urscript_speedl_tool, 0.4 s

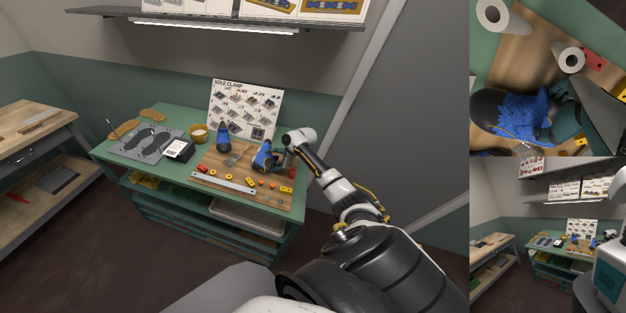R 175 614 594, -75 50 43, 43 87 -25, 60, tips 15 10 124, 21 85 125, 4 85 125, -12 87 122, -27 88 109. Base. Head -30 45. Camera 670, 0 71 70, 100 0 0

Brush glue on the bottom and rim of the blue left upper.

speedl(in_tool([0.001, -0.001, 0.004, 0.00, 0.00, 0.00]), a=5)
rq_move(88)
set_thumb([0.000, 0.000, 0.000])
set_index([0.002, 0.003, 0.000])
set_middle([0.000, -0.001, 0.002])
set_ring([0.000, 0.000, 0.000])
set_little([0.000, 0.000, 0.000])
set_base([0.000, 0.000, 0.000])
set_head([0.00, 0.00])
